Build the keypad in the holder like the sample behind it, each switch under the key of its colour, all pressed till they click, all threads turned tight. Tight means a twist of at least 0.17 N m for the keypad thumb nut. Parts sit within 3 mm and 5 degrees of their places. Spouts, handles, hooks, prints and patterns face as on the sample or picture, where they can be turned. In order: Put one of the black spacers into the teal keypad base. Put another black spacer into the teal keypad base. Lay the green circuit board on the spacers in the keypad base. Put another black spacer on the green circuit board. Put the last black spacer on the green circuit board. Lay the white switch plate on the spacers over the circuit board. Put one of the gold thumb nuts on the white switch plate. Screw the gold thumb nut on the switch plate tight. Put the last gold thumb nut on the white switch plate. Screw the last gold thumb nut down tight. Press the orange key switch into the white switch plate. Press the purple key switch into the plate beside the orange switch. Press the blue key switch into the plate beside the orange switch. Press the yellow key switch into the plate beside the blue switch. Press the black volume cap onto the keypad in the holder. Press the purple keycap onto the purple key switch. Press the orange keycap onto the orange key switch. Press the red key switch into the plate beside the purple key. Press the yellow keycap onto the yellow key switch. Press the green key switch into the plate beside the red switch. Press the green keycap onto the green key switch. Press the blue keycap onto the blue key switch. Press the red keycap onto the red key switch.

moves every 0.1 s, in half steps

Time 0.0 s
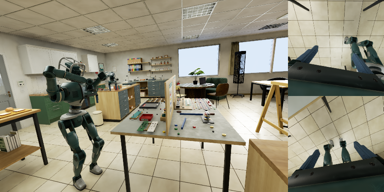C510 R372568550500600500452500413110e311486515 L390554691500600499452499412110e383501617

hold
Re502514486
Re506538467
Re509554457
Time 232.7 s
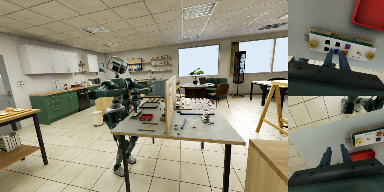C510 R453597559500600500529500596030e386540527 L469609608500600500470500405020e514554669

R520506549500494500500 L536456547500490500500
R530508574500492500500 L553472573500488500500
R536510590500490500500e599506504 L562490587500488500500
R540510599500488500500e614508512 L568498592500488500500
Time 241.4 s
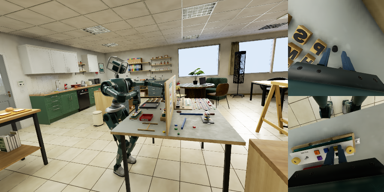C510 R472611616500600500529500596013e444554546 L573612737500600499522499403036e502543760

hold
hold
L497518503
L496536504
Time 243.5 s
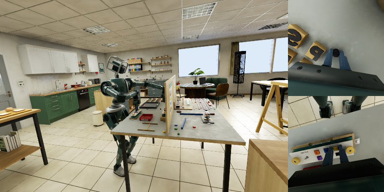C510 R472611616500600501529500596019e444554546 L572620738500600499523499403020e503545759

R500478500 L497458497
R492462488 L488436484
R480454463 L473430462
R466458434e438462446 L456440435
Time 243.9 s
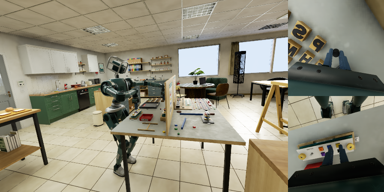C510 R471606614500600501529499596019e442551543 L570611736500600499522499403020e500542762

R455474413 L445466417500498500500
R451490406 L439488409
R449494402 L435496405
R448494400 L434496404
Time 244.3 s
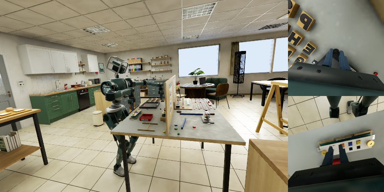C510 R461601594500600501529499596019e419546530 L557604717500600500523500403020e498541764

R449492402 L437496406
R449492402 L437498406499498501500e520502481
R448492400 L435498405e527502473
R449494402 L436496404e531502469
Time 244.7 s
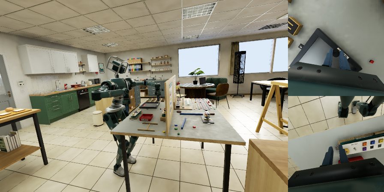C510 R450599573500600501529499596019e390541526 L543603697500600500524500403020e502541760

R450494400 L436496404
R452492402 L437496406
R449492402 L435496405
R454494409 L435496405500498500500
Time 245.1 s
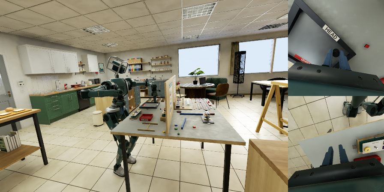C510 R439597552500600500529499596019e367537531 L529602678500600500524500403020e510544751

R461496424 L435496405
R475496450 L437496406e543508420
R488498478 L437496406
L435496405
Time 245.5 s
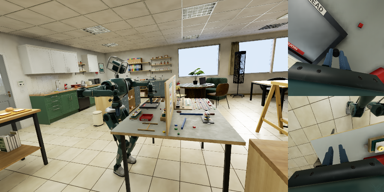C510 R433597541500600500529500596019e358536535 L515601658500600500525500403020e519546733

L437496406499498501500
R501500501 L437496406
L437496406
L435496405
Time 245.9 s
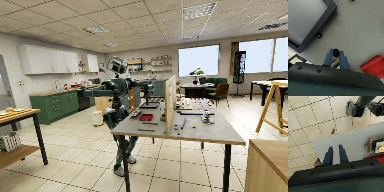C510 R433597541500600500529500596019e358536535 L502600639500600500526500403020e524549711

L435496405
L437496406499498499500
L437496406
L435496405
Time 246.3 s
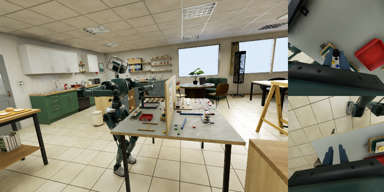C510 R433597541500600500529500596019e359536535 L488599619500600500527500404020e522550687

L434496407
L435496408
L438496408
L444496416500498500500
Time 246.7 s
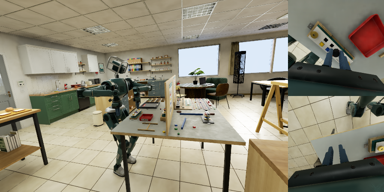C510 R433597541500600500529500596019e358536535 L474599600500600500527500404020e512549665

L452496431
L467496453
L485498478
hold
